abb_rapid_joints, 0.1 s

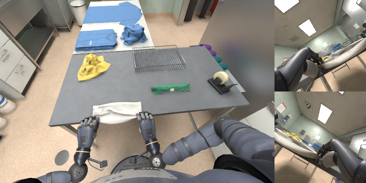R joints 35 30 -116 109 -72 -97 113, 373 -41 855, 83 19 -52, 52 5 85, 6, tips 15 35 125, 21 58 126, 4 54 126, -13 58 122, -28 65 110. L joints -5 53 -67 114 -95 -67 126, 371 181 855, 84 -16 -53, -53 4 -85, 12, tips 15 -30 124, 21 -57 126, 4 -58 125, -13 -58 121, -28 -66 110. Torso joints 740. Base. Head -6 54. Camera 123 -7 1441, 58 -6 -81, -10 -99 0
T_ROB_R: MoveAbsJ [34.7,29.8,-115.7,109.2,-72.2,-96.9,112.9], vmax, fine, tool0;
T_ROB_R: g_MoveTo 5.9;
T_ROB_R: Set_thumb [14.9,34.9,124.8];
T_ROB_R: Set_index [21.1,57.7,125.6];
T_ROB_R: Set_middle [3.9,53.8,126.2];
T_ROB_R: Set_ring [-12.7,58.2,121.7];
T_ROB_R: Set_little [-27.8,64.9,109.6];
T_ROB_L: MoveAbsJ [-5.5,53.3,-67.1,114.2,-95.1,-66.9,126.0], vmax, fine, tool0;
T_ROB_L: g_MoveTo 12.4;
T_ROB_L: Set_thumb [14.9,-30.1,124.3];
T_ROB_L: Set_index [21.1,-57.3,125.7];
T_ROB_L: Set_middle [4.1,-57.7,125.4];
T_ROB_L: Set_ring [-12.6,-58.2,121.5];
T_ROB_L: Set_little [-27.9,-65.8,109.7];
Set_torso [739.7];
Set_base [0.0,0.0,0.0];
Set_head [-5.8,54.3];

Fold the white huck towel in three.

T_ROB_R: MoveAbsJ [34.5,29.8,-115.7,108.9,-72.3,-96.9,113.2], vmax, fine, tool0;
T_ROB_R: g_MoveTo 0.0;
T_ROB_R: Set_thumb [14.9,40.9,124.8];
T_ROB_R: Set_index [21.1,51.7,125.6];
T_ROB_R: Set_middle [3.9,46.8,125.2];
T_ROB_R: Set_ring [-12.7,53.2,121.7];
T_ROB_R: Set_little [-27.8,58.9,109.6];
T_ROB_L: MoveAbsJ [-5.6,53.2,-67.2,113.7,-95.3,-67.0,126.3], vmax, fine, tool0;
T_ROB_L: g_MoveTo 4.1;
T_ROB_L: Set_thumb [14.9,-34.1,124.3];
T_ROB_L: Set_index [21.1,-51.4,125.7];
T_ROB_L: Set_middle [4.1,-52.7,125.4];
T_ROB_L: Set_ring [-12.6,-53.2,121.5];
T_ROB_L: Set_little [-27.9,-59.8,109.7];
Set_base [0.1,0.0,0.0];
Set_head [-6.0,54.3];
